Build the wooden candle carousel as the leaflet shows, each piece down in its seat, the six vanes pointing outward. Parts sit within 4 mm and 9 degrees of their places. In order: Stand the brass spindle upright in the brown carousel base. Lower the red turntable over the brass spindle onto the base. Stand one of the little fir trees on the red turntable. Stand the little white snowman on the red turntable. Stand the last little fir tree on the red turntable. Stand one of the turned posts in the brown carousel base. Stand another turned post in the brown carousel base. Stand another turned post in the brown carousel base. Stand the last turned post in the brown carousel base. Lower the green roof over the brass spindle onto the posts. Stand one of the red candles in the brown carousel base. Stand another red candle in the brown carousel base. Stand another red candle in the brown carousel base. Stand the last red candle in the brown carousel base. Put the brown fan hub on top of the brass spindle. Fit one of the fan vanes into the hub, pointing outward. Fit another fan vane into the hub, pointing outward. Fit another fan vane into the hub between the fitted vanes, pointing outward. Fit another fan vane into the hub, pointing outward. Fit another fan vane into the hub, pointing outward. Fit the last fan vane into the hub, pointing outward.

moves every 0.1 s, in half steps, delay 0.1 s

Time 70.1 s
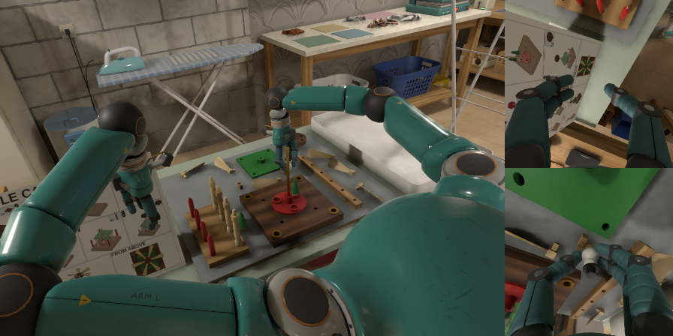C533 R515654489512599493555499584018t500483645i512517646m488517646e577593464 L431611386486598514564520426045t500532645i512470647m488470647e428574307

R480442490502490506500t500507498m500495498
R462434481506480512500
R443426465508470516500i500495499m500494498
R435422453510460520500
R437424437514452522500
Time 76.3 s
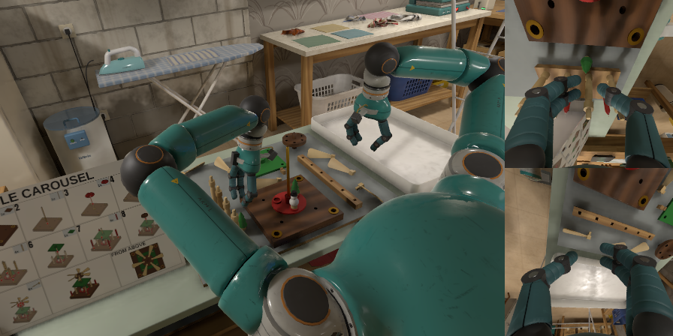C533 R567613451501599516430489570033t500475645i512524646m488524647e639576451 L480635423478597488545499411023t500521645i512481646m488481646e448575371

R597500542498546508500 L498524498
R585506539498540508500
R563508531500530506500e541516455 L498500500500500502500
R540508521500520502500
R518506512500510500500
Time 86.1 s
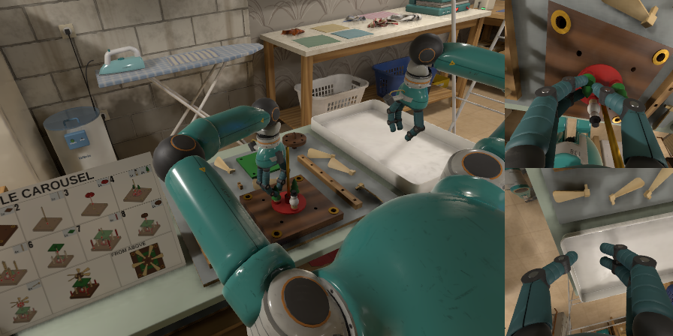C533 R594615464499599514467486593033t500475645i512524646m488524647e661582432 L502641442507600498576495565006t500512645i512491647m488488647e459576380

Li500504498
hold
hold
Lt500496499i500503499m500504499
Lt500499500i500501500m500501500
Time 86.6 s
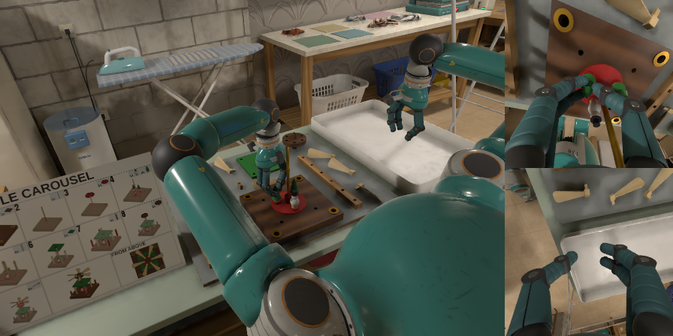C533 R594615464499599514467486593033t500475645i512524646m488524647e661582432 L502641442507600498575495566006t500512645i512491646m488488647e458575380

Lt500501500i500499500m500499500
Lt500502500i500497500m500497500
Lt500504500i500496500m500496500
Lt500507500i500491500m500493500
Lt500507500i500491500
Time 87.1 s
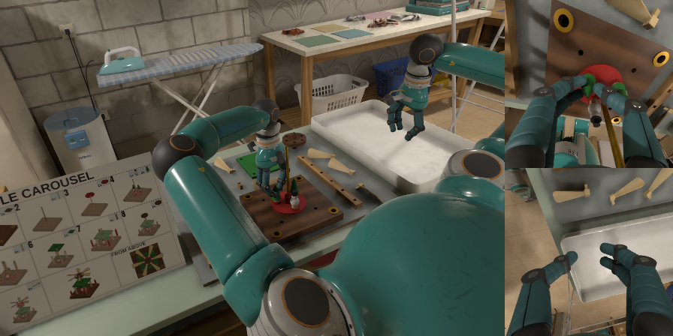C533 R594615464499599514467486593033t500475645i512524646m488524647e661582432 L502641442507600498575495566011t500515645i512489647m488486647e458575380

Lt500504500
hold
Li500499500
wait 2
L500476500
L496452500t500501500
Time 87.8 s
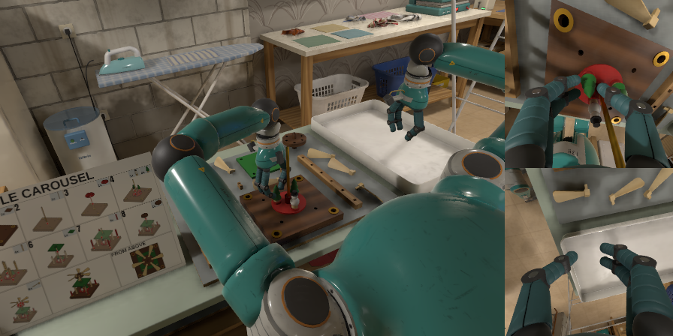C533 R594615464499599514467486593033t500475645i512524646m488524647e661582432 L502641442507600498575495566024t500521646i512480647m488480647e458575380

L484438498496500502500
L468438493490502502500
L446438475488504502500
L425442453490504504500
L415450437494502504500
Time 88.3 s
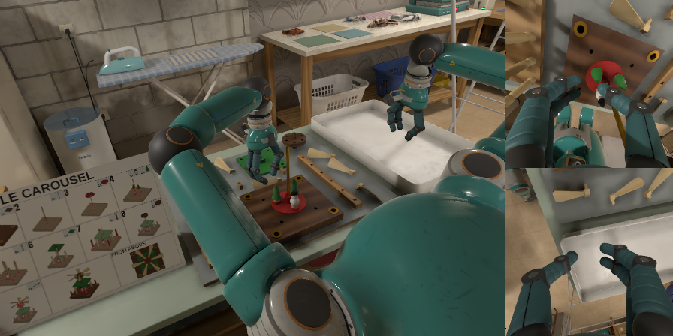C533 R594615464499599514467486593033t500475645i512524646m488524647e661582432 L497628440506600494576499565025t500522646i512480647m488480647e458569376

L417464431498502504500e445474429
L425488431504500506500
L435508437510498506500
L453524457512498506500
L472528478510498504500
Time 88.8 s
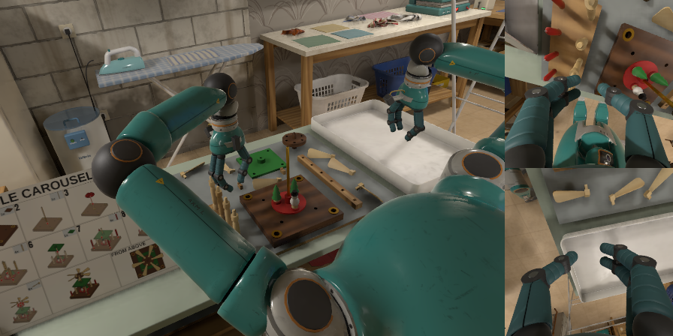C533 R594615464499599514467486593033t500475645i512524646m488524647e661582432 L474619421502600495576502565025t500522646i512480647m488480647e442565356

L488520492506498502500
hold
hold
hold
L500512500
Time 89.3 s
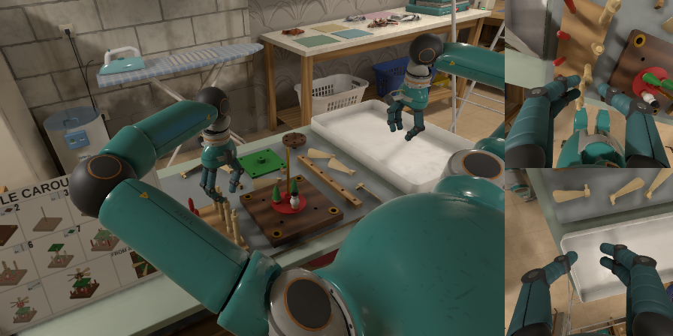C533 R594615464499599514467486593033t500475645i512524646m488524647e661581432 L470623418500600500575500566025t500522646i512480647m488480647e438566351

L500526502
L500530502
L502528500
L502526498
L500522500
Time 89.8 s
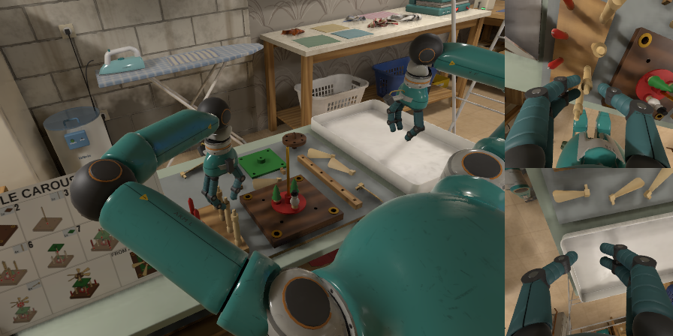C533 R594615464499599514467486593033t500475645i512524646m488524647e661581432 L470630418499600500575500566025t500522646i512480647m488480647e438569351

L498512502
L500504500
hold
Lt500495500i500504500m500505500
Li500505500m500506500
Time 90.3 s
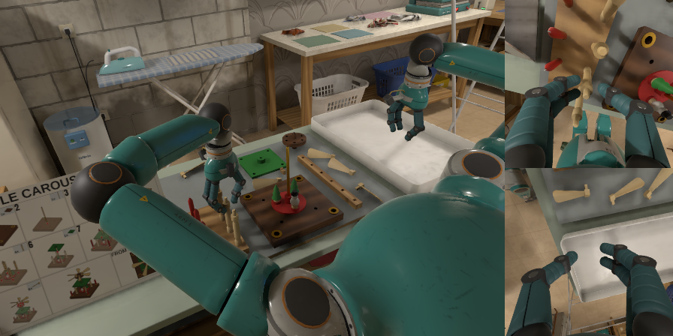C533 R594615464499599514467486593033t500475645i512524646m488524647e661581432 L470632418499600500575500566025t500522646i512480647m488480647e437570352

Lt500495500i500505500m500506500
Lt500495500i500505500m500506500
Lt500495500i500505500m500506500
Lt500495500i500505500m500506500
Lt500499499i500501499m500502499
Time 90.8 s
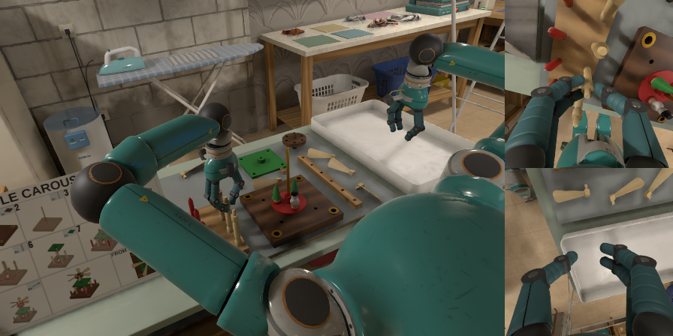C533 R594615464499599514467486593033t500475645i512524646m488524647e661581432 L470632418499600500575500566010t500515646i512486647m488488647e437570352

Lt500495498i500503499m500504498
Lt500491496i500506497m500507496
Lt500488495i500508497m500509496
hold
Li500509497
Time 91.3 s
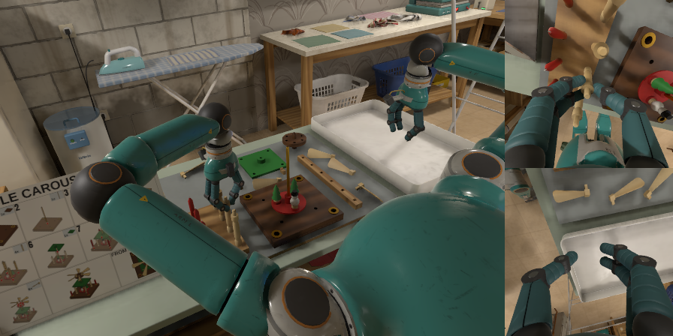C533 R594615464499599514467486593033t500475645i512524646m488524647e661581432 L470632418499600500575500566008t500513645i512487646m488490646e437570352

hold
hold
L500478500
L502456500
L512444504498502500500e516472504
L528442506e526468516
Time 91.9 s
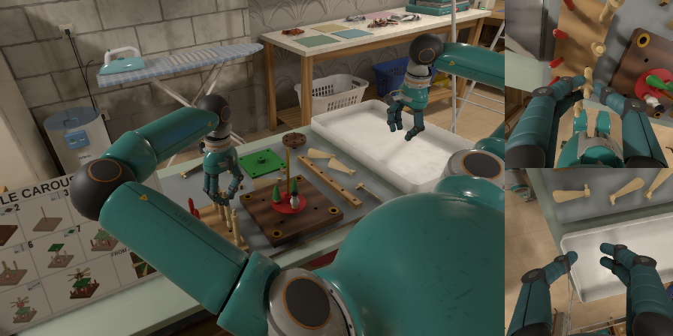C533 R594615464499599514467486593033t500475645i512524646m488524647e661581432 L471626418500600500575500566007t500513645i512488646m488490646e438568351

L560448507496506502500e536466527
L592456506496508502500
L610468506498508502500
L616478508498508500500
L616486514500510500500
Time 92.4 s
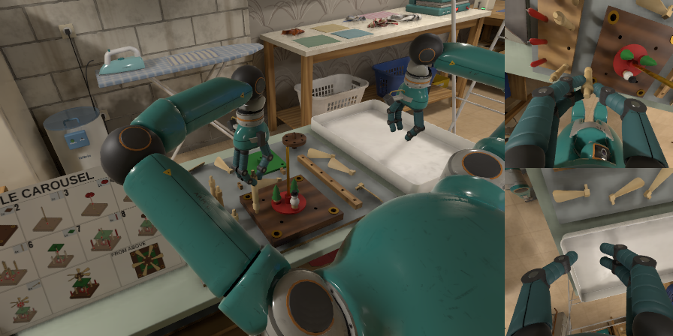C533 R594615464499599514467486593033t500475645i512524646m488524647e661581432 L492614420498600497579503561007t500513645i512488646m488490646e448560360

L614494520500510500500e573484555
L615502530502512500500e579490557
L609512540502514498500e581502557
L591530545504516498500
L569544545506518498500
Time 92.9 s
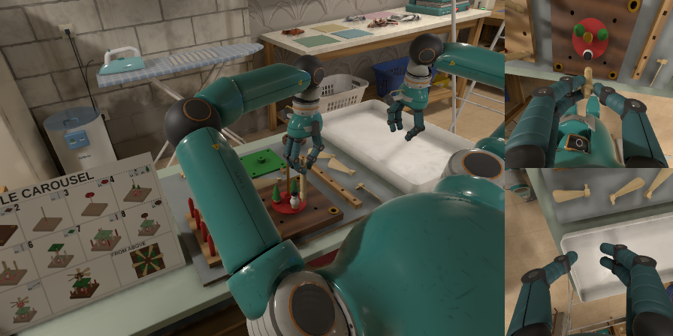C533 R594615464500599514467486593033t500475645i512524646m488524647e661581432 L523615429498600498586503551007t500513645i512488646m488490646e469557376

L538546529506512498500
L516542514504506498500
L502526504
L500508500
hold
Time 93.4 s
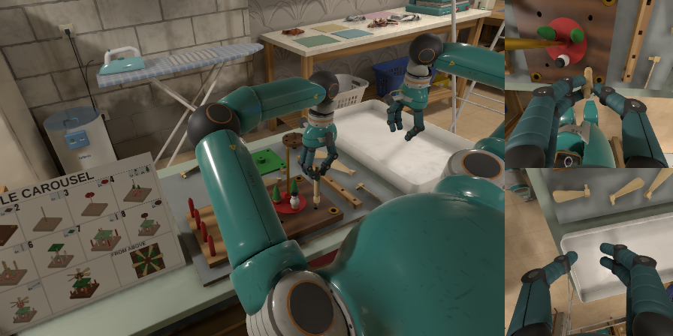C533 R594615464499599514467486593033t500475645i512524646m488524647e661581432 L530624435499600501590501544007t500513645i512488646m488490646e476563384

hold
L500506500
L498512500500500502500
L498514500
L500512500500500502500
L500510498
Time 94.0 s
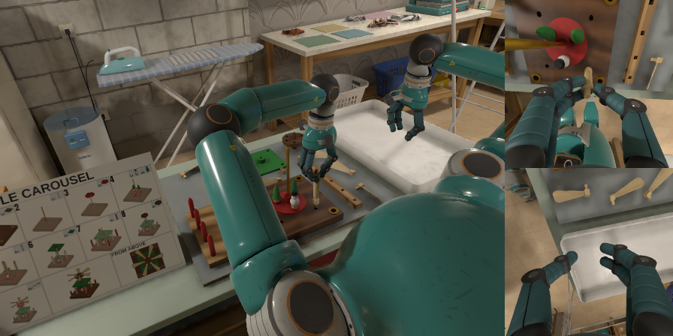C533 R594615464499599514467486593033t500475645i512524646m488524647e661581432 L530626435498600502590501544007t500513645i512488646m488490646e476564384

L500508500
L500504500
hold
hold
hold
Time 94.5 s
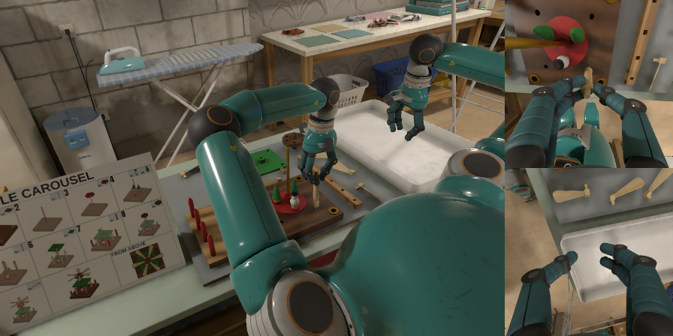C533 R594615464499599514467486593033t500475645i512524646m488524647e661581432 L530628434497600501590502545007t500513645i512488646m488490646e476564384

L500506500
L500512500
L500514500
L500512500
L500508500i500509496m500507498
hold
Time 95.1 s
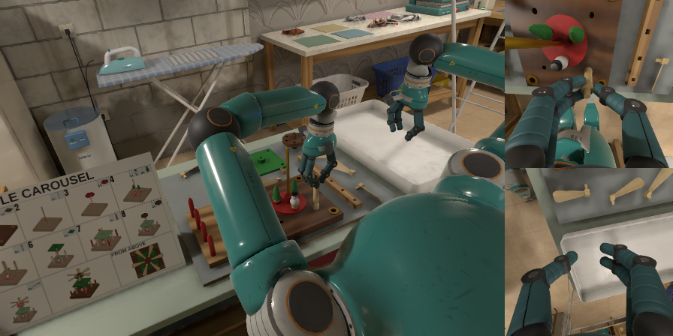C533 R594615464499599514467486593033t500475645i512524646m488524647e661581432 L530631434497600501590502545007t500513645i512488646m488490646e476565385

hold
Lt500495498i500505498m500503498
Lt500499500i500500501m500500499
Lt500502500i500498500m500498500
Lt500503500i500497500m500497500
Lt500504500i500496500m500496500
Lt500507500i500493500m500491500
Lt500505500i500495500
Lm500495500
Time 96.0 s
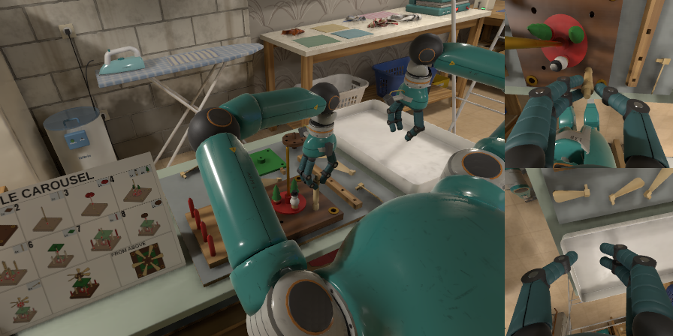C533 R594615464499599514467486593033t500475645i512524646m488524647e661581432 L530631434497600502590502545017t500518645i512483647m488485646e476566385

hold
hold
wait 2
L500478500
L500454500
L494440496500496500500
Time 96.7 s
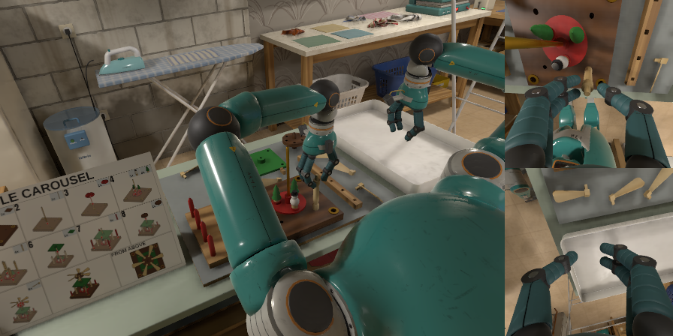C533 R594615464499599514467486593033t500475645i512524646m488524647e661581432 L530628434497600502590502545024t500521645i512480647m488480646e476565385

L480440488500494500500e492468478
L452448475500490498500e461468463
L423462461498488498500e433478449
L405476454498490498500e419488441
L401488450498490500500
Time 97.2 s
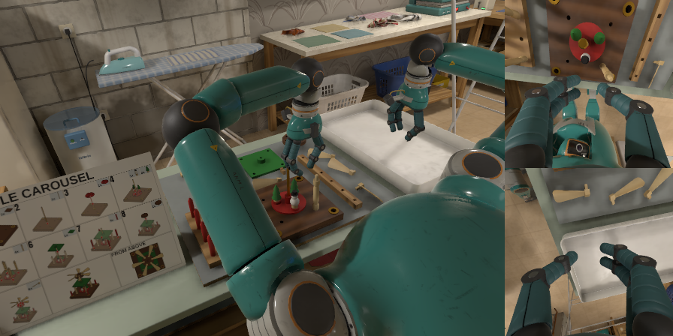C533 R594615464499599514467486593033t500475645i512524646m488524647e661581432 L518614428498600501586501551024t500521645i512480647m488480646e468558376

L401496450500490500500
L401502450500490500500
L401510450498492500500
L403516452498492500500e439514427
L413524457498490498500e449516431
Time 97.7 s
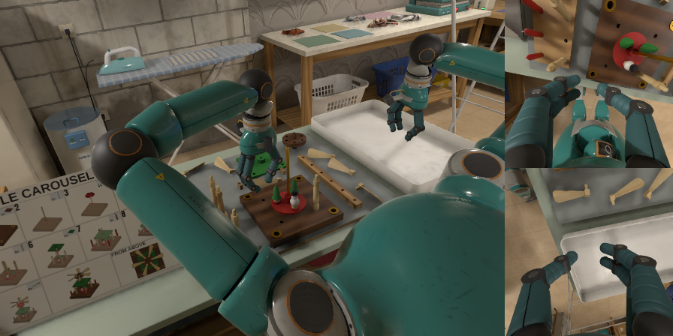C533 R594615464499599514467486593033t500475645i512524646m488524647e661581432 L491615413499600501581500559024t500521645i512480647m488480646e446559357

L425532463498488498500
L450534475498490500500
L474530486498494500500
L490518496500496500500
hold
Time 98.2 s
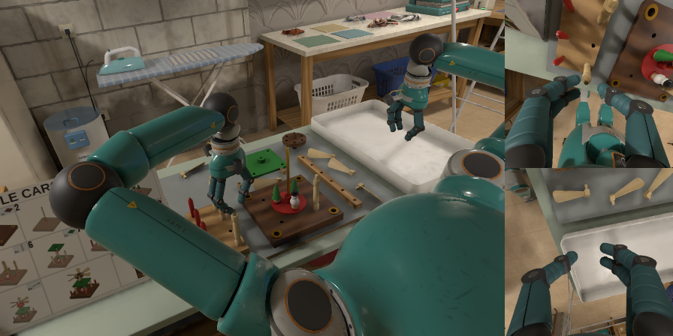C533 R594615464499599514467486593033t500475645i512524646m488524647e661582432 L476623406500600500576500565024t500521645i512480647m488480646e436564343

hold
L502500500
L502502500
L500514500
L500526500500500502500
L500530500
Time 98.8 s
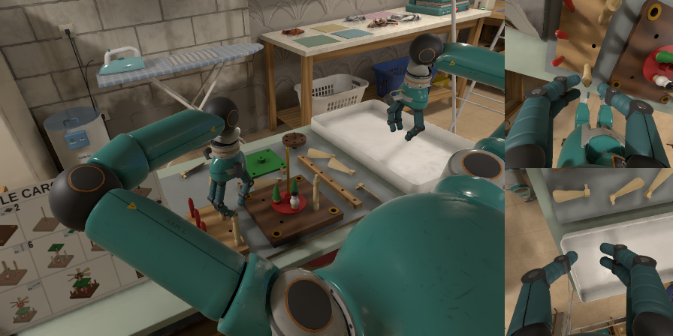C533 R594615464499599514467486593033t500475645i512524646m488524647e661582432 L476624406500600500575500566024t500521645i512480647m488480646e436565343

L500528500
L500526500
L500524500
hold
L500504500
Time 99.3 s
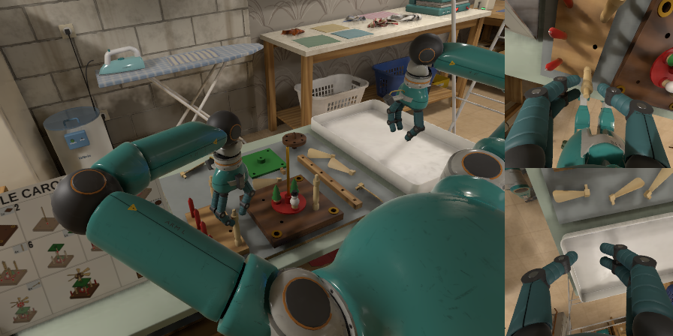C533 R594615464499599514467486593033t500475645i512524646m488524647e661582432 L476632406499600500575500566024t500521645i512480647m488480646e435568344

hold
Lt500495500i500505500m500505500
hold
Li500505500
Lt500495500i500505500m500505500
Lt500495500i500505500m500505500
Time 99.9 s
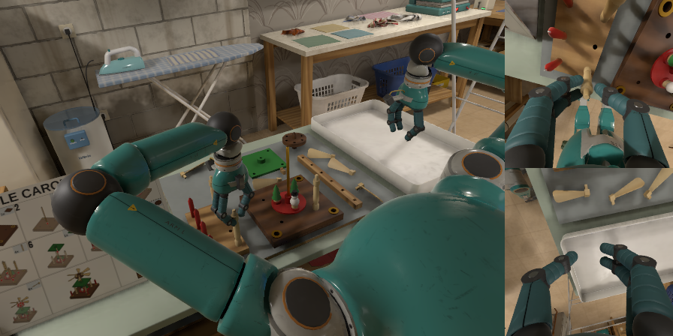C533 R594615464499599514467486593033t500475645i512524646m488524647e661582432 L476632406499600500575500566015t500517645i512484647m488484646e435568344

Li500505500m500505500
Lt500499500i500501500m500501500
Lt500496498i500504498m500503498
Lt500492496i500506497m500506497
Lt500489495i500509496m500508497
Li500508497
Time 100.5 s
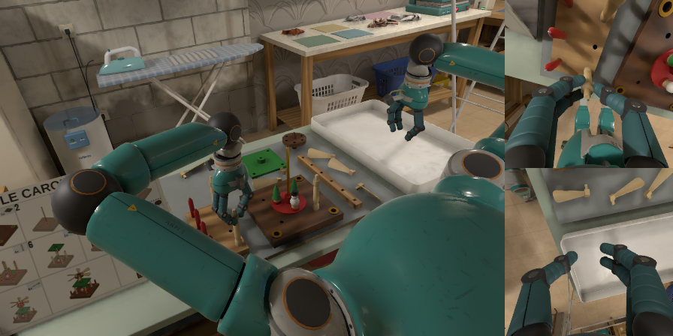C533 R594615464499599514467486593033t500475645i512524646m488524647e661582432 L476632406499600500575500566010t500514646i512487647m488487646e435568344

hold
hold
L500480500
L502460500e510478496
L508450504500504500500
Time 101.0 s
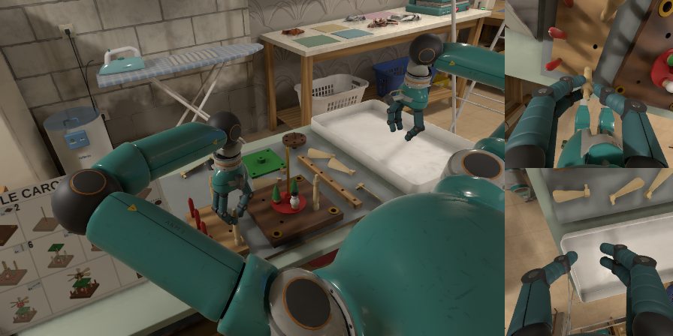C533 R594615464499599514467486593033t500475645i512524646m488524647e661582432 L476631406499600500575500566008t500513645i512488646m488488646e435568344

L518452510500510502500
L544460525500514502500
L571468539498516500500
L587480549498518500500e555480573
L591492551500518500500
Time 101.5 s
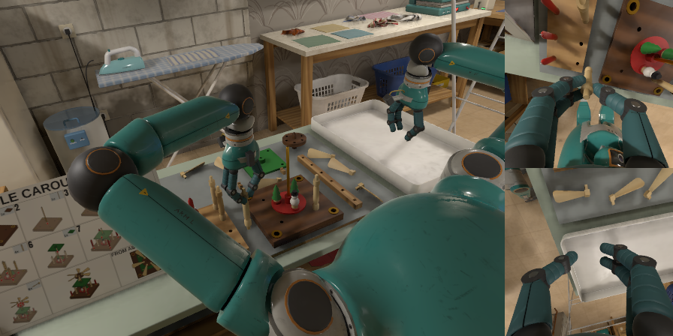C533 R594615464499599514467486593033t500475645i512524646m488524647e661581432 L486619411499600500581501558008t500513645i512488646m488488646e441562352

L585506547500518500500
L571520539502516500500
L542530523502512500500
L516532510502508498500
L500522502
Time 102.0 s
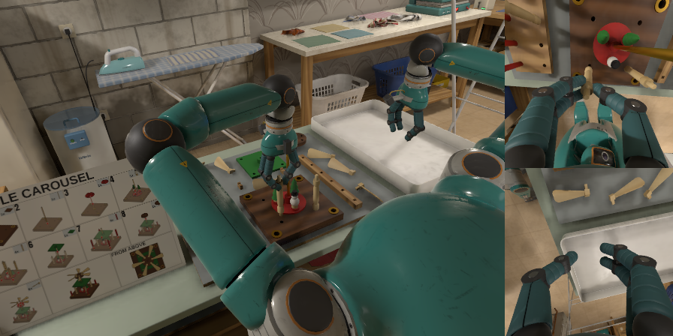C533 R594615464499599514467486593033t500475645i512524646m488524647e661581432 L505621422498600500589502546008t500513645i512488646m488488646e455562369

L498508500500500500500
L500500500
hold
hold
L500506500
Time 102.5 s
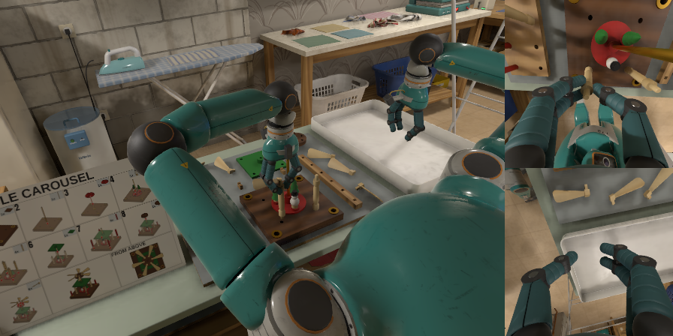C533 R594615464499599514467486593033t500475645i512524646m488524647e661581432 L506624423499600500590501544008t500513645i512488646m488488646e454563369

L500512500498500502500
L500514500
L500512500
L500510500
L500508500
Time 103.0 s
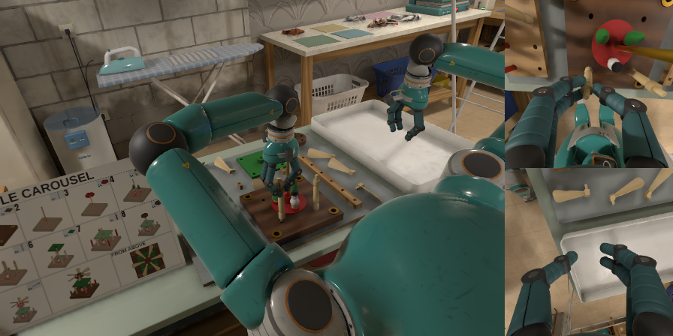C533 R594615464499599514467486593033t500475645i512524646m488524647e661581432 L506627423498600499590502544008t500513645i512488646m488488646e454564370

hold
hold
hold
L500506498
L500512498e502498500
L500516500
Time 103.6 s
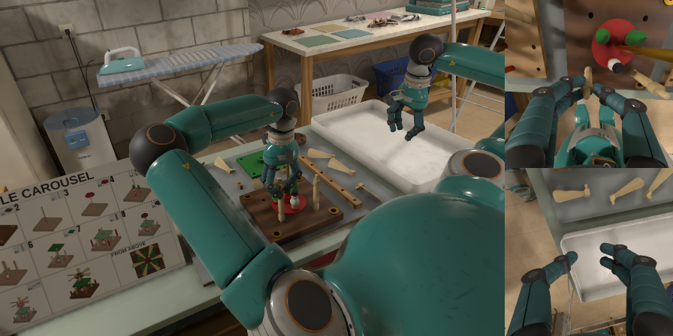C533 R594615464499599514467486593033t500475645i512524646m488524647e661581432 L506628423498600499590502544008t500513645i512488646m488488646e454565371

L500512500
L500508500
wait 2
Lt500495499i500504499m500504499
Lt500501500i500501500m500501500
Lt500502500i500498500m500498500
Lt500503500i500497500m500497500
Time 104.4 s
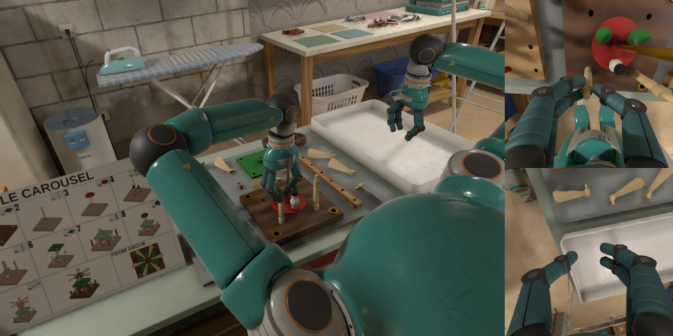C533 R594615464499599514467486593033t500475645i512524646m488524647e661582432 L506631423498600499590502544009t500513645i512487647m488488646e454565371

Lt500503500i500496500m500496500
Lt500506500i500493500m500493500
Lt500505500
Li500496500
hold
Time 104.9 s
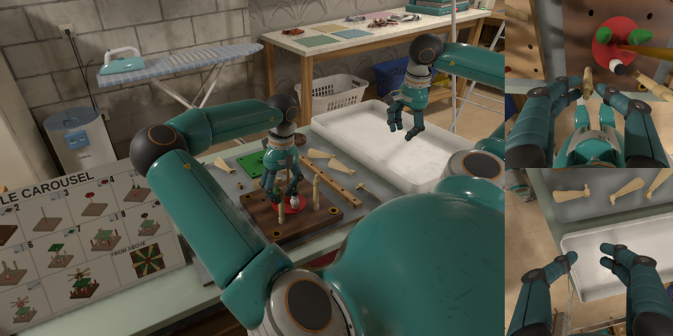C533 R594615464499599514467486593033t500475645i512524646m488524647e661582432 L506631423498600499590502544019t500519645i512482647m488483646e454565371

hold
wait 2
L500476500
L498452500
L492442504500492500500
L478442512500484500500
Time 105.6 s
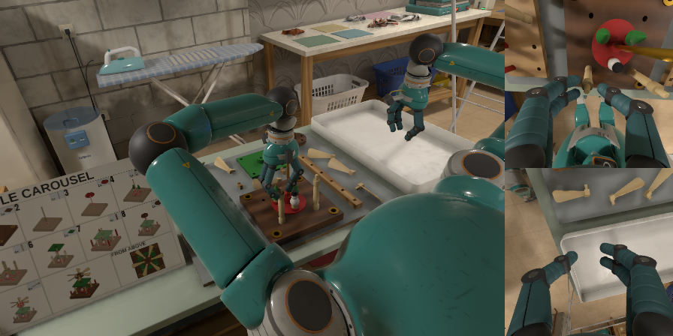C533 R594615464499599514467486593033t500475645i512524646m488524647e661582432 L505626423498600500590502544024t500521645i512480647m488480646e455563370

L444452525500478500500
L415468539502474498500
L399484546502472498500e480506486
L395494546500474500500e486510494
L395504548500476500500e488520502
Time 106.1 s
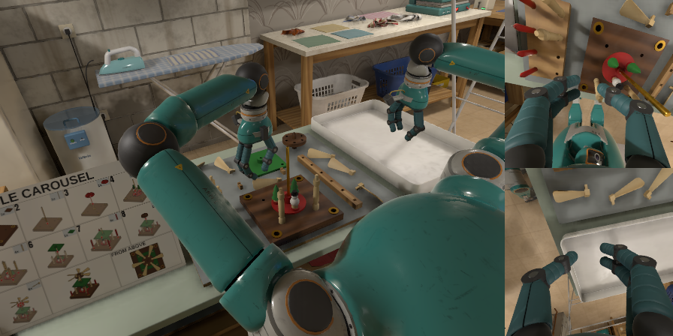C533 R594615464499599514467486593033t500475645i512524646m488524647e661581432 L491615429499600500580501560024t500521645i512480647m488480646e452562366

L397514546500478500500e492524510
L405522542502476500500
L419528535502476502500
L446532525502478502500
L474528514502482500500
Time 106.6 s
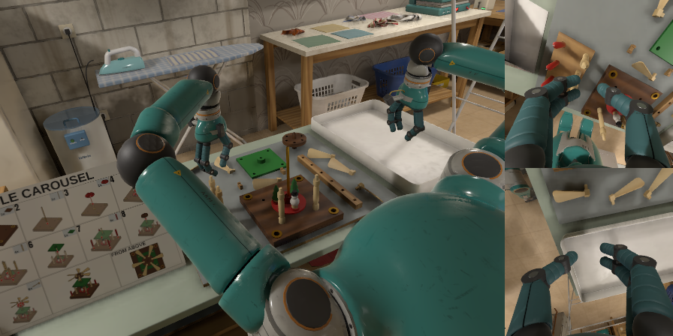C533 R594615464499599514467486593033t500475645i512524646m488524647e661581432 L462619441500600500563500578024t500521645i512480647m488480646e450568368

L490516506
L496506500
hold
L500500500
L500502500
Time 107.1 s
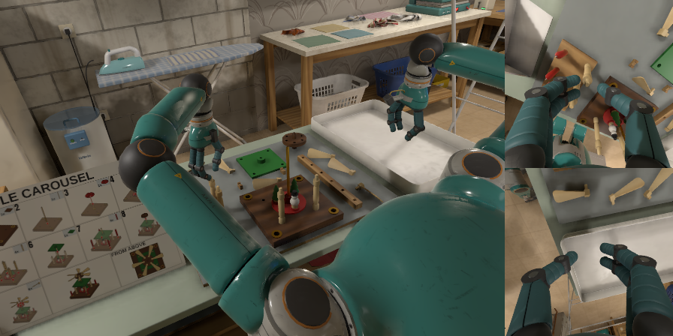C533 R594615464499599514467486593033t500475645i512524646m488524647e661581432 L458623443500600500556500583024t500521645i512480647m488480646e449571369

L502512500
L500524500500498500500
L500530500
L500528500
L500524500
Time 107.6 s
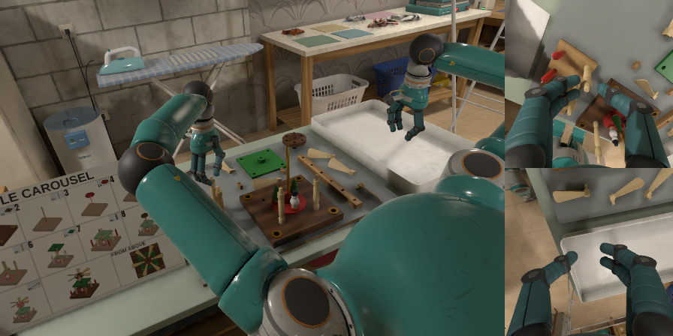C533 R594615464499599514467486593033t500475645i512524646m488524647e661581432 L458628443500600500556500583024t500521645i512480647m488480646e448572369

L500522500
L500514498
hold
L500500500
Lt500497500i500504500m500504500
Lt500496500i500505500m500505500
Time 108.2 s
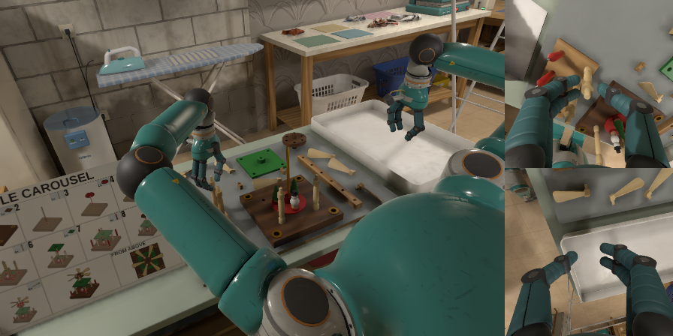C533 R594615464499599514467486593033t500475645i512524646m488524647e661581432 L458632443500600500556500583024t500521645i512480647m488480646e447574369

Lt500496500i500505500
Lt500496500i500505500m500505500
Lt500496500i500505500m500505500
Lt500496500i500505500m500505500
Lt500496500i500505500m500505500
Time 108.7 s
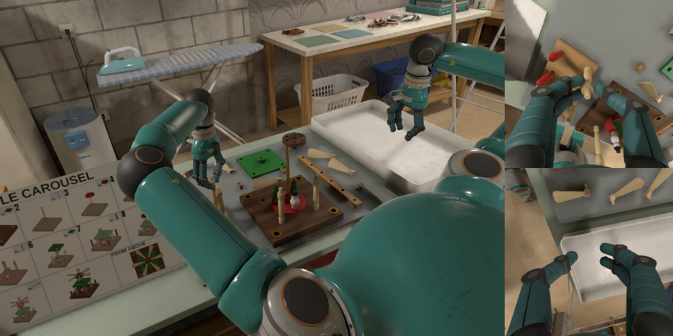C533 R594615464499599514467486593033t500475645i512524646m488524647e661581432 L458632443500600500556500583013t500516645i512486647m488486647e447574369

Lt500499499i500502499m500501499
Lt500495498i500504498m500503498
Lt500491496i500507497m500506497
Lt500489495i500508496m500507497
Lt500490496i500508497
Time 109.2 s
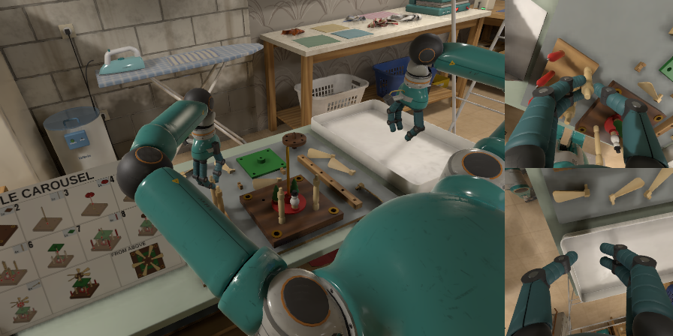C533 R594615464499599514467486593033t500475645i512524646m488524647e661581432 L458632443500600500556500583009t500514645i512488647m488488646e447574369

Lm500507498
hold
hold
L500480500
L502458500
L510448502500504500500
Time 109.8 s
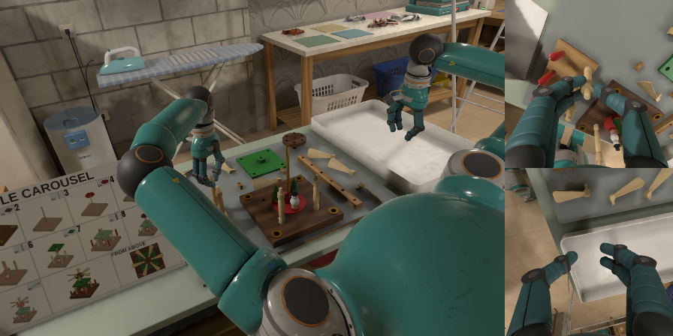C533 R594615464499599514467486593033t500475645i512524646m488524647e661581432 L458629443500600500556500583008t500513645i512488646m488489646e447574369

L524450502500510500500
L554458505500514500500
L584468509498516500500e540474523
L604480512498516502500
L608492514500516502500
